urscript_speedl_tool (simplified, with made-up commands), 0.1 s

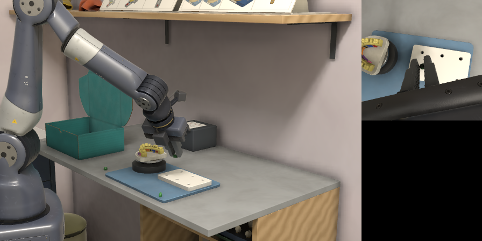R -15 391 1362, 26 81 53, 91 -1 -43, 11. Camera 480, 0 22 98, 100 0 0

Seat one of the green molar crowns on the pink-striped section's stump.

speedl(in_tool([0.048, -0.102, 0.002, 0.46, 0.01, -0.59]), a=5)
rq_move(236)
